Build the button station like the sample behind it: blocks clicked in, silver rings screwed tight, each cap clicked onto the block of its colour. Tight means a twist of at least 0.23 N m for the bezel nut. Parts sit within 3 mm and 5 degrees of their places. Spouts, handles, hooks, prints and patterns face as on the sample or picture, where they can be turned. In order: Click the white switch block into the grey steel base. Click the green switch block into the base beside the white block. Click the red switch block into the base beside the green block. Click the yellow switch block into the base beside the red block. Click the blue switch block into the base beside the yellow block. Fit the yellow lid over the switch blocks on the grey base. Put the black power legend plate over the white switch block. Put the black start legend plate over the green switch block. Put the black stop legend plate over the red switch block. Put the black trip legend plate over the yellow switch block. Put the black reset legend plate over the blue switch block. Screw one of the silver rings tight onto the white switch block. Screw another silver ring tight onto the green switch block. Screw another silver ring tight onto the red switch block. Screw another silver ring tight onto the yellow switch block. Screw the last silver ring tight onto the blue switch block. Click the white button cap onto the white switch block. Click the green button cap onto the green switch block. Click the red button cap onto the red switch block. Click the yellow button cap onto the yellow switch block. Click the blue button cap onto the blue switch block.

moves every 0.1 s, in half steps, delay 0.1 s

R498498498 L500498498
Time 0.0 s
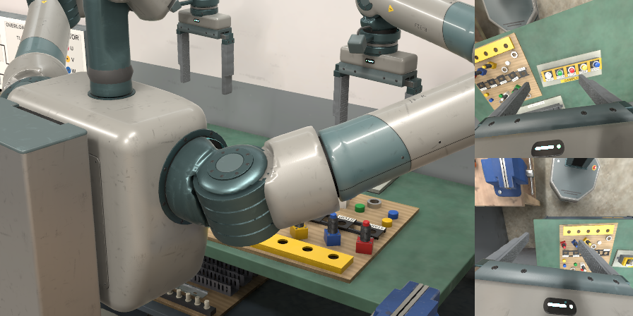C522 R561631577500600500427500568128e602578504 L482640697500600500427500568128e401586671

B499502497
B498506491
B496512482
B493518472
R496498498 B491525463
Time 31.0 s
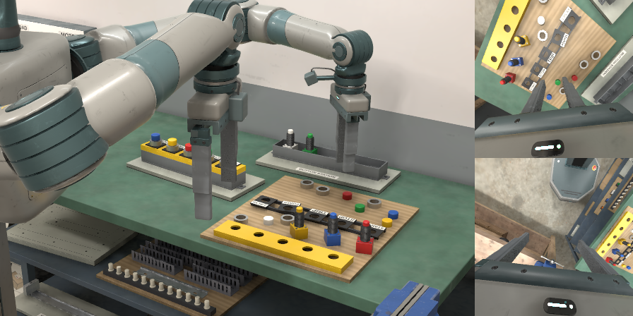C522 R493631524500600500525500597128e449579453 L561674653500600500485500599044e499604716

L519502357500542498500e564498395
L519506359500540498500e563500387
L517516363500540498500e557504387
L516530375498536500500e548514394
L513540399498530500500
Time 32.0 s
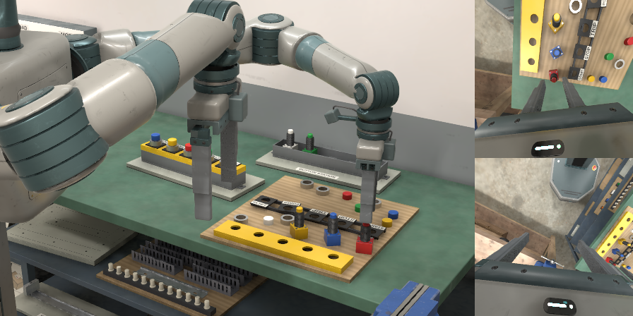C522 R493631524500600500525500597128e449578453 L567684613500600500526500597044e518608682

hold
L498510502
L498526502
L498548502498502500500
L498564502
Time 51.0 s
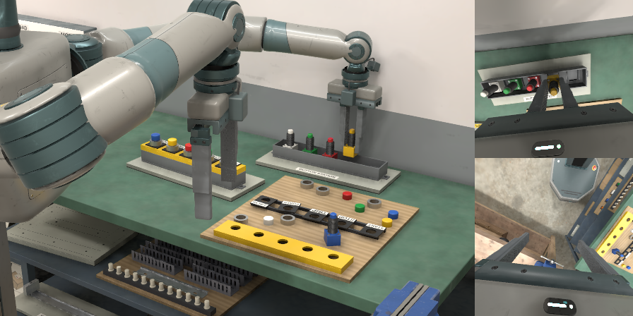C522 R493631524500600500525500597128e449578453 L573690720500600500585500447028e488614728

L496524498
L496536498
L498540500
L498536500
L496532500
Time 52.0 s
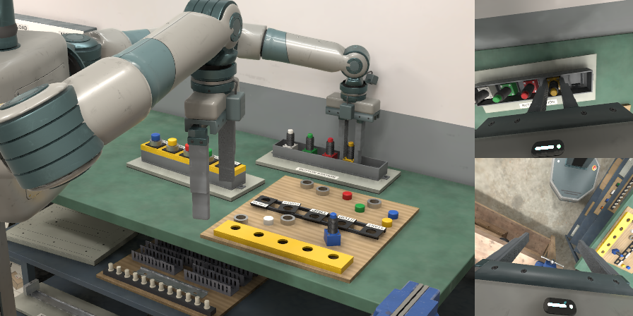C522 R492631524500600500525500597128e449578453 L573699720501600500585500447028e489618727

hold
L496530498
L496516498
L496504498e498492502
L496492498
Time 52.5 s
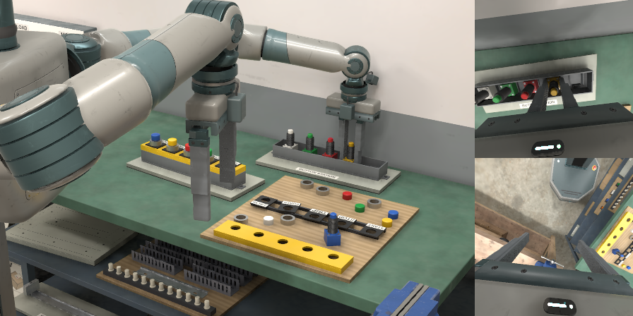C522 R493631524500600500525500597128e449579453 L573699720500600500585500447028e489619727

L496490498
hold
hold
hold
hold
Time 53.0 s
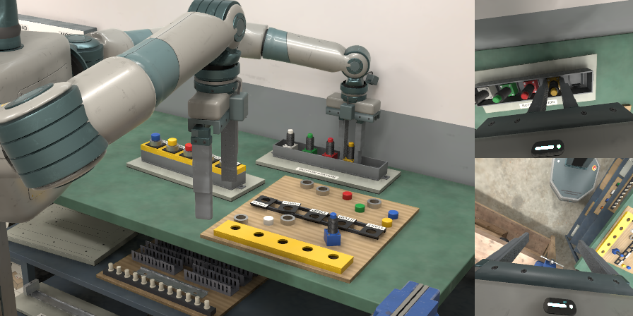C522 R493631524500600500525500597128e449578453 L573699720500600500585500447028e488617728

hold
L496496498500500500500
hold
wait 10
L496496498500500500510
L496496498500500500509
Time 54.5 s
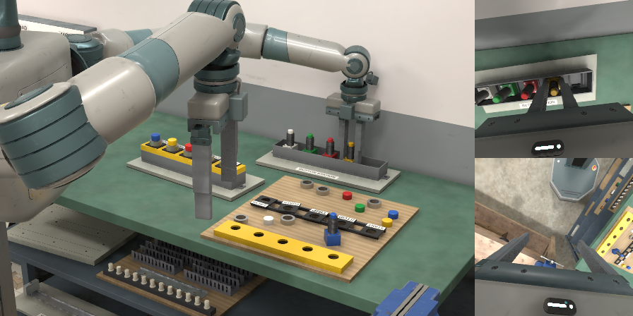C522 R493631524500600500525500597128e449578453 L573699720500600500585500447033e488617728

hold
hold
L498496500
L498480498
L498456498
L498422498
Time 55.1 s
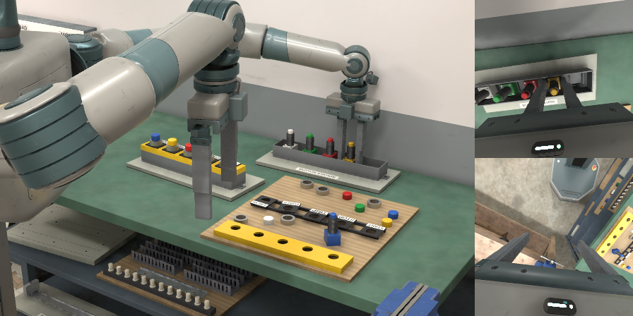C522 R493631524500600500525500597128e449578453 L573698720500600500585500447037e488616728

L497396494
L491390469500496500500
L484398436500488500507
L477424401500480502500e503470494
L471450379500476502500
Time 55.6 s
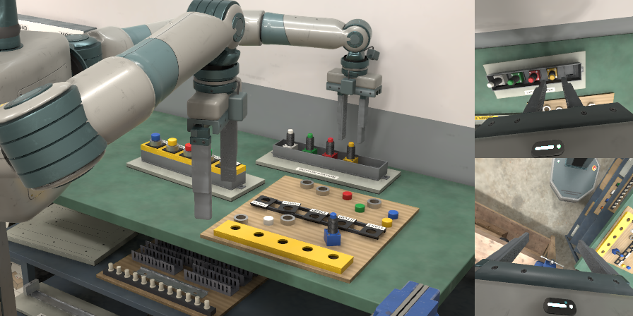C522 R493631524500600500525500597128e449578453 L572680716501600500586499449044e487611729

L468470366500474502500
L467484360500474500500
L465490360500474500500
L465496358498472500500e529494471
L465498360498472502500
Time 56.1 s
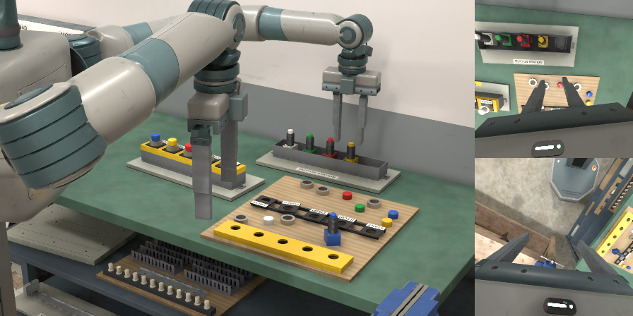C522 R493631524500600500525500597128e449578453 L566674690501600501594500465044e489608727

L465498358498472502500
L465496358498472502500
L467498358500472500500
L467498360500474500500e552490437
L467500360500474500500
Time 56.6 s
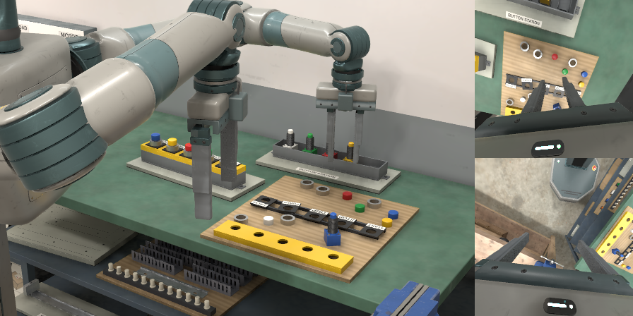C522 R493631524500600500525500597128e449579453 L559674658500600500599500487044e499607716

L467504360498472500500
L467512360498472500500
L468524370498474500500
L472538387498478500500
L479544422e531516445
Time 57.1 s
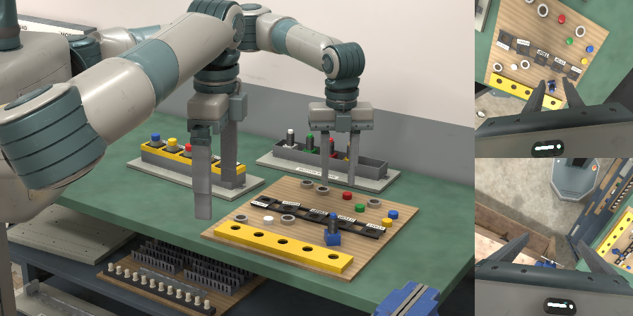C522 R493631524500600500525500597128e449578453 L553676630500600500600500506044e509608701

L486542457498492500500
L494530483
hold
L498504500500500500500
hold
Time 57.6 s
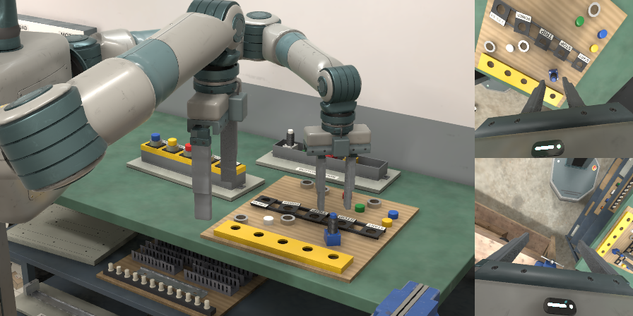C522 R493631524500600500525500597128e449578453 L551683622500600500599500511044e511609697

hold
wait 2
L498498502
L498498504
hold
hold
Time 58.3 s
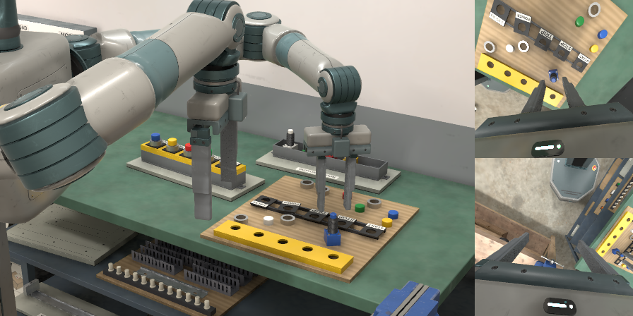C522 R493631524500600500525500597128e449578453 L551684622500600500599500511044e511609697

hold
L498510500
L498526500
L498550500
L498566500
L496570500
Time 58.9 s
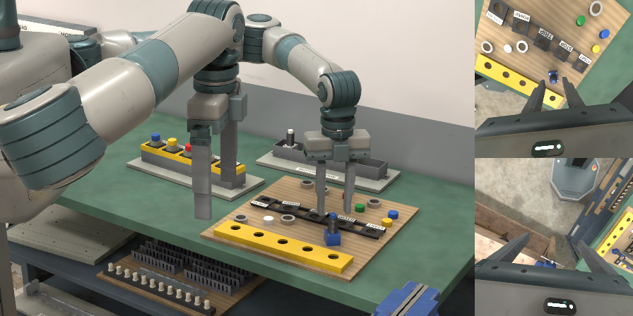C522 R493631524500600500525500597128e449578453 L551689622500600500599500511044e511613697

L496564500
L496548500
L498532500
L498516500
hold
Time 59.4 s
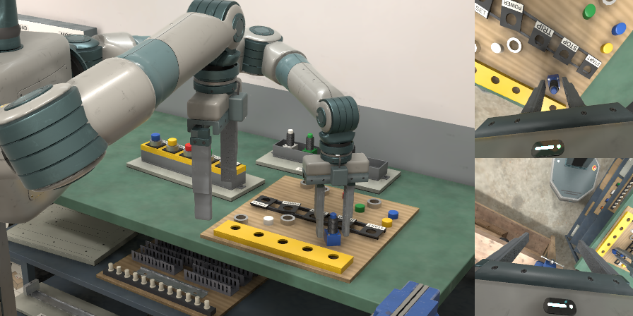C522 R493631524500600500525500597128e449578453 L551700622500600500599500511044e512618697

hold
L498498500500498500460
L498498500500498500460
L498498500500500500464
hold
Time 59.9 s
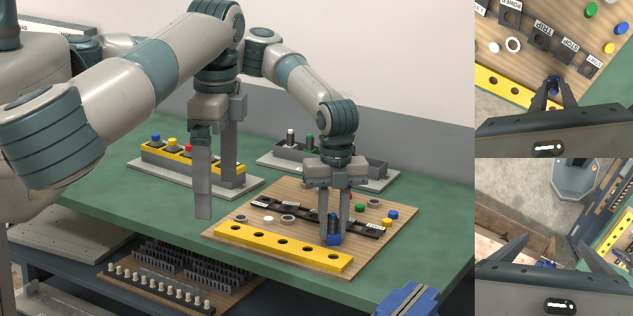C522 R493631524500600500525500597128e449578453 L551701622500600500599500511028e512619697

hold
hold
L498480500
L498458500
L500422502500498500500e502458500
L499396506500494500500
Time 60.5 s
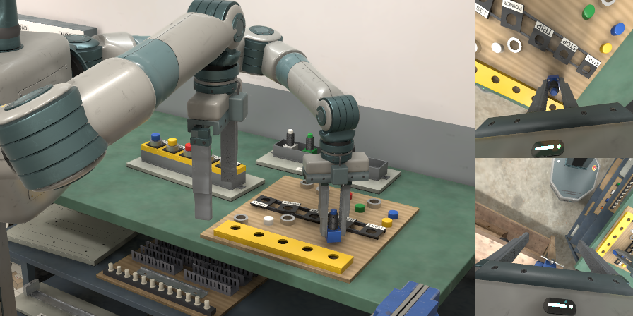C522 R493631524500600500525500597128e449578453 L551697622500600500599500511028e512618697

L504380516500486500500
L507384529500476502500
L514416545500466502500
L519454556500458500500
L520484562500454500500
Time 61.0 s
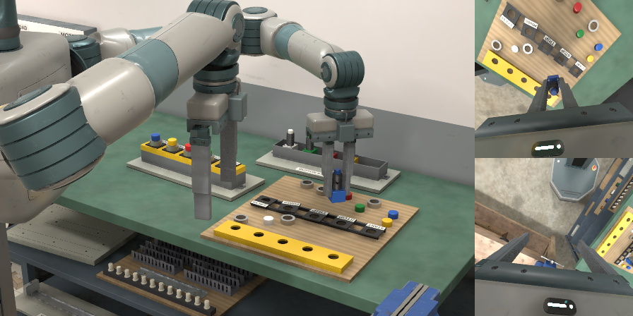C522 R493631524500600500525500597128e449578453 L553676627500600500597500526028e510607700

L522494562500450500500e483498529
L522496562500450500500e483496527
L522498562502450500500
L522498562502452498500
L520498562502452498500
